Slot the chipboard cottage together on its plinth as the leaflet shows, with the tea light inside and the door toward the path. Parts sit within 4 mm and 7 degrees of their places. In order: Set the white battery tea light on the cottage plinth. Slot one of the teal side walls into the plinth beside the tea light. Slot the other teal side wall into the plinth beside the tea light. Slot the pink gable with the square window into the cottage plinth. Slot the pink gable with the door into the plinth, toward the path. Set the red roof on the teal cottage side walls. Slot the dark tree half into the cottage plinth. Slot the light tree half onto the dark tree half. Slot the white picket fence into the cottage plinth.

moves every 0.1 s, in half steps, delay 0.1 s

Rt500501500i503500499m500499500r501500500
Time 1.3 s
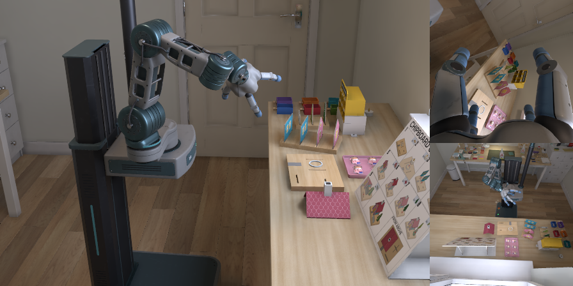C525 R527644663529551581593465489161t500407658i593500658m500593658r407500658e452590619

Rt500505500i514500493m500500499r500500499
Rt500526507i514500493m500485505r515500505
Rt500526506i514500492
Rt500526504i513500491m500485504r515500504
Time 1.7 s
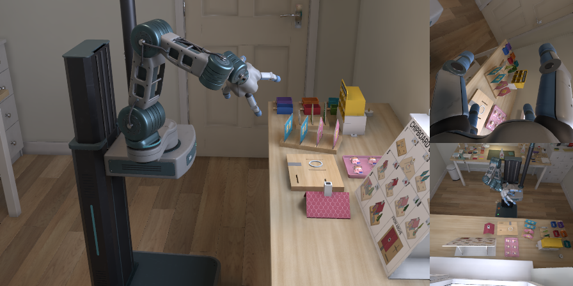C525 R527644663529551581593465489146t500422662i605500652m500587660r413500660e452590619

Rt500518500i513500491m500485503r515500503
Rt500515499i512500491m500485503r515500503
Rt500512498i511500491m500485502r515500502
Rt500511497i508500493m500489501r515500501
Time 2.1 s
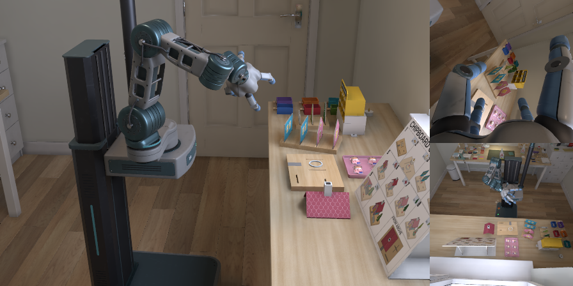C525 R527644663529551581593465489103t500447663i619500642m500569664r431500664e452590619

Rt500509497i505500495m500493500r515500501
Rt500509496m500494499r515500500
Rm500495499r515500499
Rm500495499r515500499
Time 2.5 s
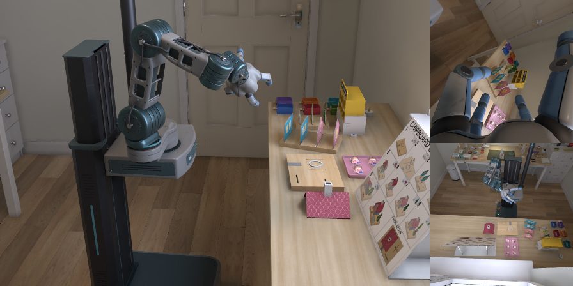C525 R527644663529551581593465489081t500459659i626500636m500558664r449500665e452590619

Rm500495499r515500498
Rm500495499r515500497
Rm500495499r515500497 B500500496
Rm500495499r514500496 B500500491
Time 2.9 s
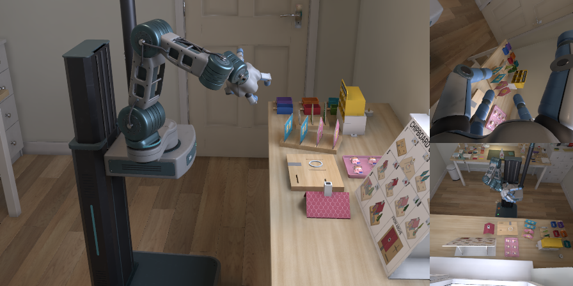C525 R527644663529551581593465489073t500461658i625500636m500553663r467500662e452590619

Rm500495499r514500496 B500500484
Rm500495498r514500495 B500500477
Rm500496498r514500494 B500500471
Rm500496498r513500494 B500500466
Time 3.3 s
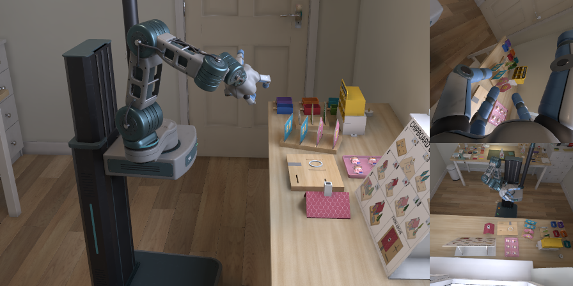C525 R526644657533551579592465484067t500461658i625500636m500547661r483500658e450590618

Rm500495498r513500493 B500500461
R499500498m500495498r513500492 B500500455
Rm500495498r512500492 B500500450
Rr512500492 B500500446
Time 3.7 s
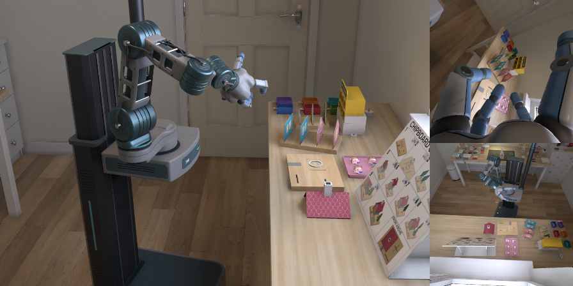C525 R524644645543551574589465472062t500461658i625500636m500542659r499500649e444590616

Rr511500491 B500500442
Rr511500491 B500500437
Rr510500490 B500500433
Rr510500490 B500500429
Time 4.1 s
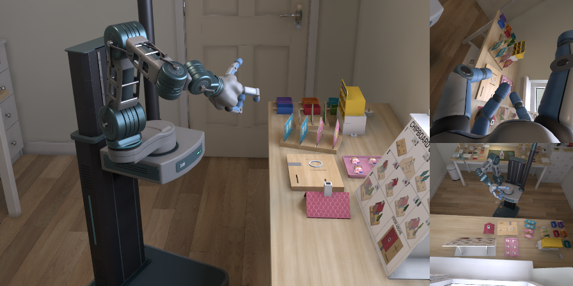C525 R518644628556551565583465456059t500461658i625500636m500539658r512500639e434590615

Rr508500491 B500500426
Rr506500492 B500500424
Rr503500494 B500500422
Rr502500495 B500500419
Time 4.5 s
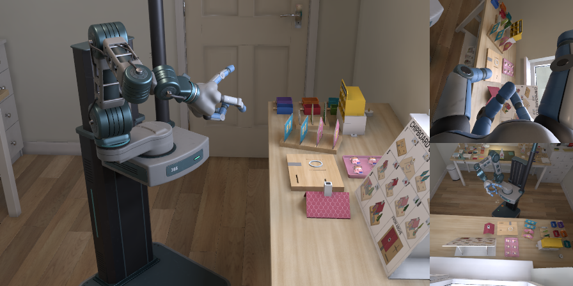C525 R506644610570551550570465438059t500461658i625500636m500539658r521500629e422590616

R499500498r501500495 B500500417
Rr501500495 B500500417
Rr501500495 B500500417
Rr501500495 B500500416
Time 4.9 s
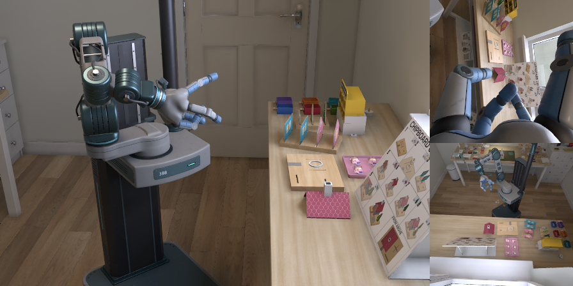C525 R488644593580551531552465422059t500461658i625500636m500539658r523500623e408590620

Rr501500495 B500500416
Rr501500495 B500500418
Rr501500495 B500500420
Rr501500495 B500500421
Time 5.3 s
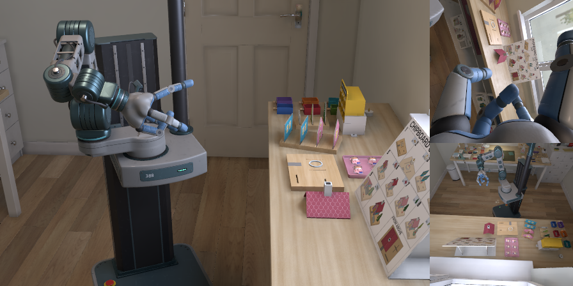C525 R467644581585551510531465411059t500461658i625500636m500539658r524500617e397590627

Rr501500495 B500500423
Rr500500495 B500500426
Rr500500495 B500500430
R502500499r500500496 B500500433
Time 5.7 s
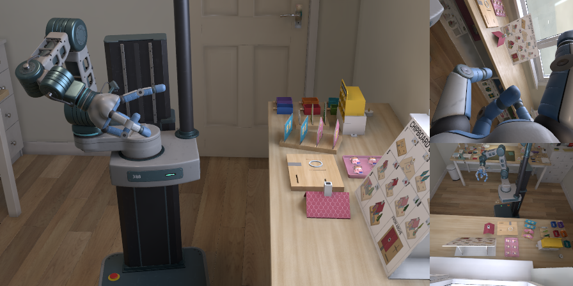C525 R445644575585551489509465407059t500461658i625500636m500539658r525500611e388590637

Rr500500495 B500500437
Rr500500495 B500500441
Rr500500495 B500500446
Rr499500495 B500500451
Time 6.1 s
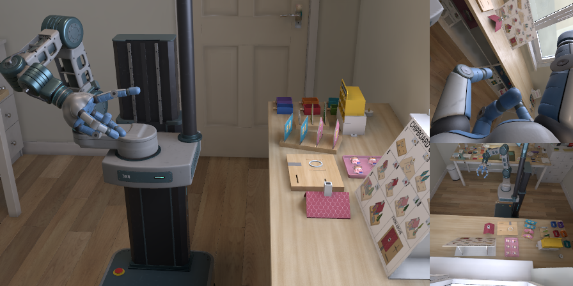C525 R427644574582551473491465407059t500461658i625500636m500539658r525500605e382590646

Rr499500496 B500500456
Rr499500496 B500500462
R503500500r500500497 B500500467
B500500473
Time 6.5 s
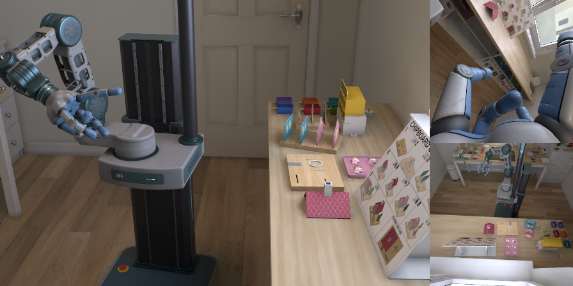C525 R414644575577551463479465409059t500461658i625500636m500539658r524500600e379590653

B500500479
Rr500500499 B500500485
B500500491
hold
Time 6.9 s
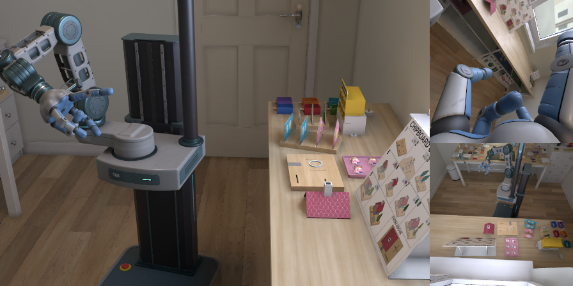C525 R409644577575551458474465410059t500461658i625500636m500539658r524500599e378590657

B496500500
B490500501
B484500501
B478500500
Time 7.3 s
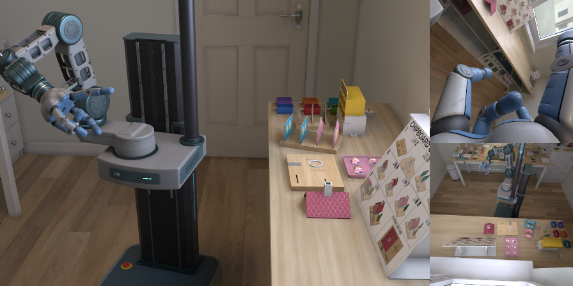C525 R410644579575551458473465410059t500461658i625500636m500539658r524500598e379590659

B472500500
B466500500
B461500500
B456500500
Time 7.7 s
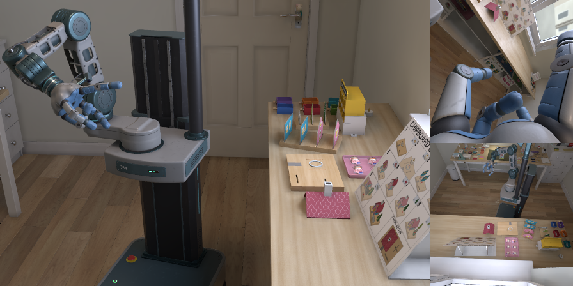C525 R414644592575551458473465410059t500461658i625500636m500539658r524500598e383590670

B451500500
B446500500
B442500500
B439500500
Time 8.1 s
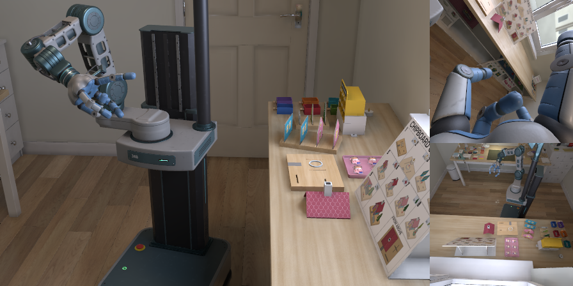C525 R421644614575551458473465410059t500461658i625500636m500539658r524500598e390590691

B436500500
B434500500
B432500500
B430500500
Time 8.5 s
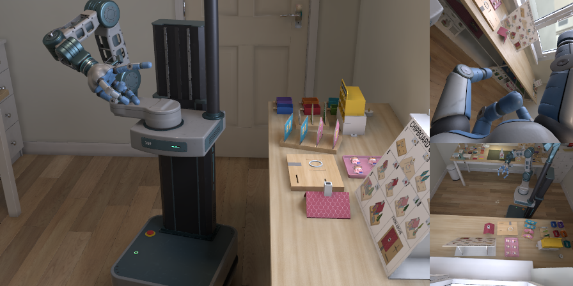C525 R431644641575551458473465410059t500461658i625500636m500539658r524500598e399590718

B429500499
B429500499
B429500500
B430500500
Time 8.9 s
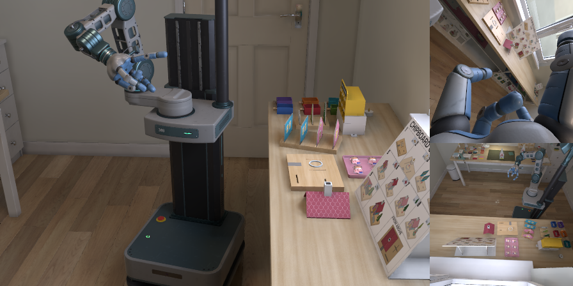C525 R441644671575551458473465410059t500461658i625500636m500539658r524500598e409590748

B432500500
B434500500
B436500500
B439500500
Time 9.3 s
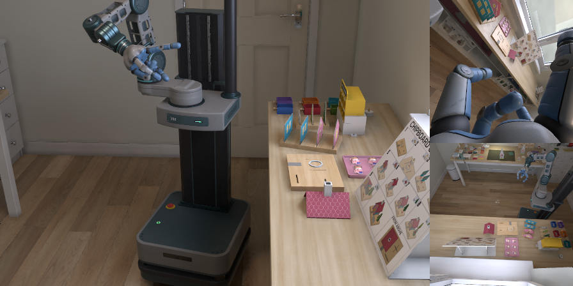C525 R450644700575551458473465410059t500461658i625500636m500539658r524500598e419590777

B442500500
B447500500
B451500500
B456500500
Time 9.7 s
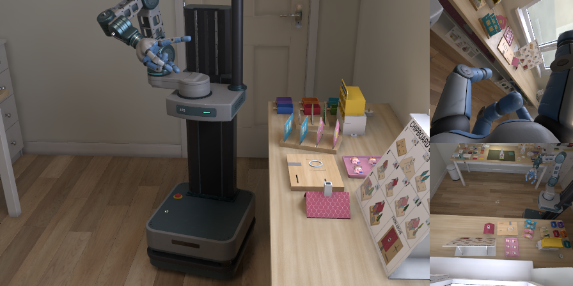C525 R459644724575551458473465410059t500461658i625500636m500539658r524500598e427590802

B461500500
B467500500
B472500500
B478500500
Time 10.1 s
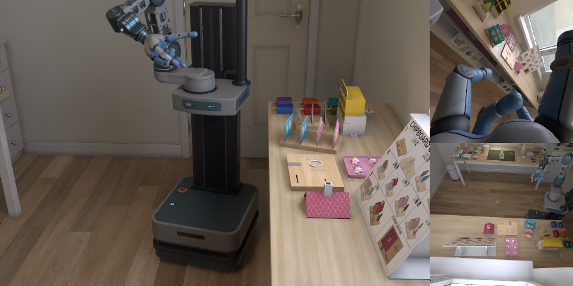C525 R464644740575551458473465410059t500461658i625500636m500539658r524500598e433590819

B484500499
B491500499
B497500501
B500500509
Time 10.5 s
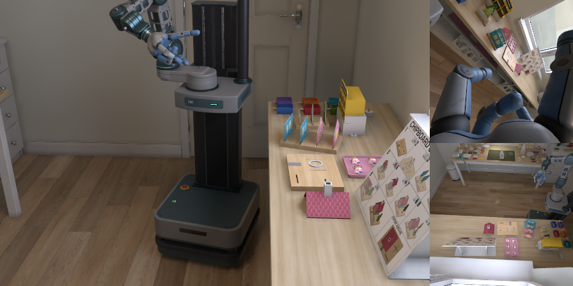C525 R466644746575551458473465410059t500461658i625500636m500539658r524500598e435590826

B500500523
B500500538
R503500500 B500500550
B500500560
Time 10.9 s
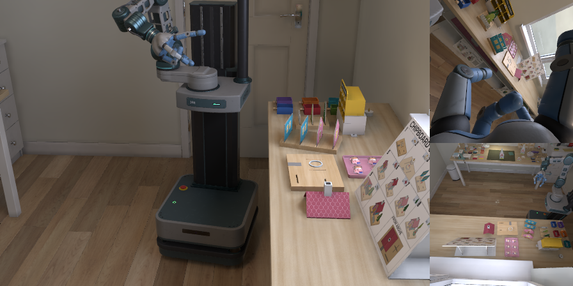C525 R473644744578551464481465408059t500461658i625500636m500539658r524500598e436590823

B500500567
R502500499 B501500570
R502500499 B501500571
B500500569
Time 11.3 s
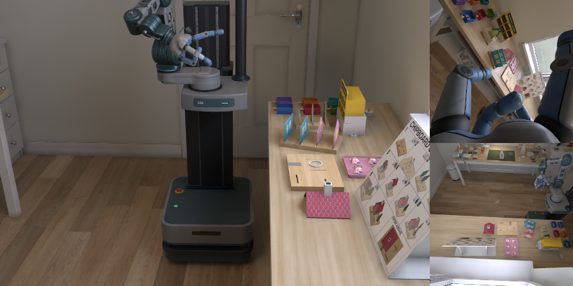C525 R493644743584551481500465406059t500461658i625500636m500539658r524500598e440590813

B500500563
B500500554
B500500543
B500500531
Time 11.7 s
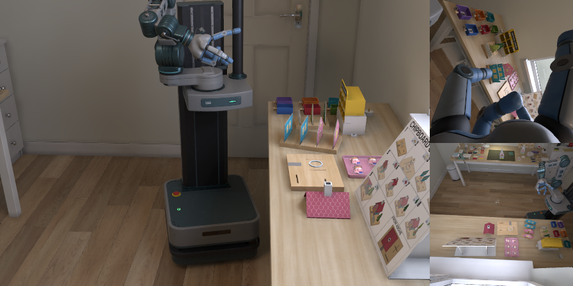C525 R511644745586551497517465408059t500461658i625500636m500539658r524500598e446590804

R497498500 B500500516
hold
R497500500 B500500500
B500500502
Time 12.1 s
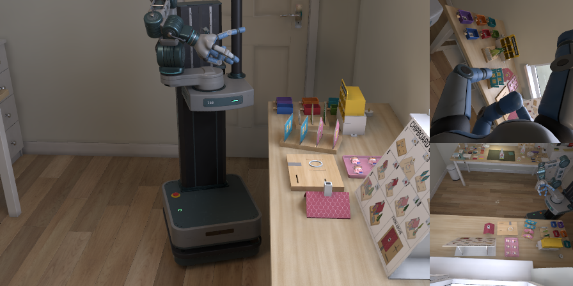C525 R515644746586551501521465409059t500461658i625500636m500539658r524500598e449590801

B500500504
B500500506
B500500508
B500500509
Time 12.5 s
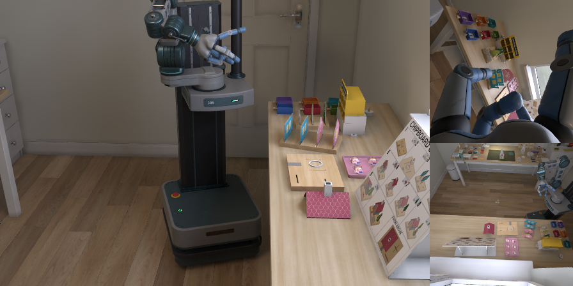C525 R516644747586551502523465409059t500461658i625500636m500539658r524500598e449590801

B500500510
B500500512
B500500513
B500500513
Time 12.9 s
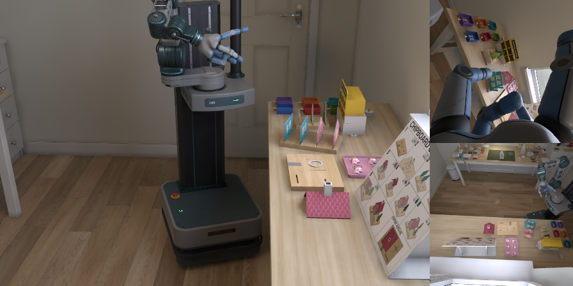C525 R519644748586551505526465410059t500461658i625500636m500539658r524500598e450590799

B500500514
B500500515
B500500516
B500500516
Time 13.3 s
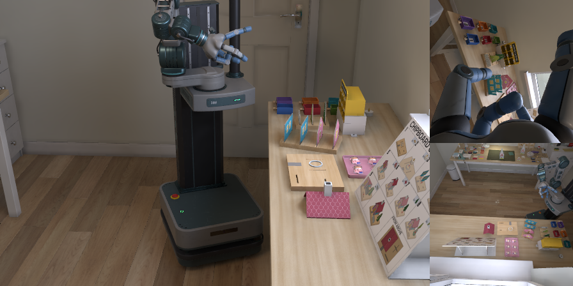C525 R523644749585551508530465411059t500461658i625500636m500539658r524500598e452590798

B500500517
B500500517
B500500517
B500500517
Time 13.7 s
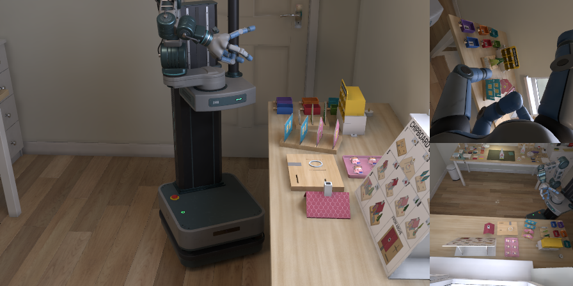C525 R528644751585551513534465413059t500461658i625500636m500539658r524500598e454590796

B500500517
B500500517
B500500517
B500500516
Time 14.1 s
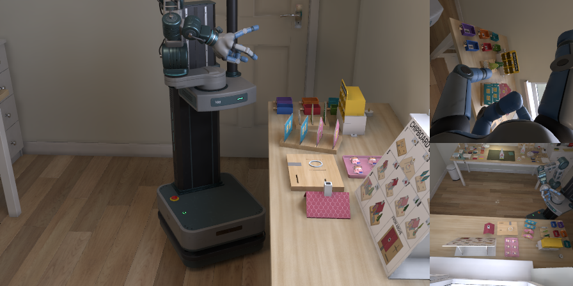C525 R532644753584551517539465415059t500461658i625500636m500539658r524500598e456590794

B500500515
B500500515
B500500514
B500500513
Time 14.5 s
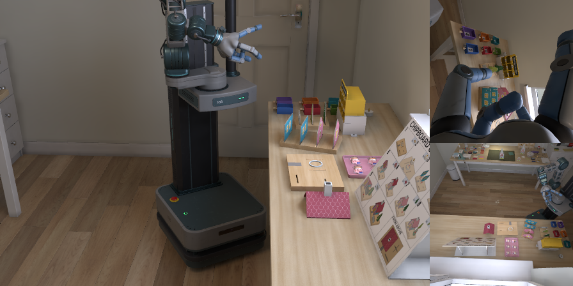C525 R536644755583551521543465417059t500461658i625500636m500539658r524500598e458590792

B500500512
B500500511
B500500509
B500500508
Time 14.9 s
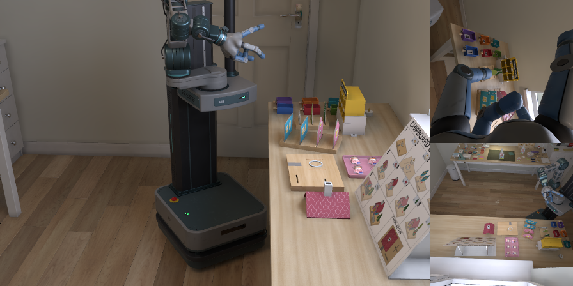C525 R539644757582551524546465418059t500461658i625500636m500539658r524500598e460590791

B500500507
B500500506
B500500504
hold
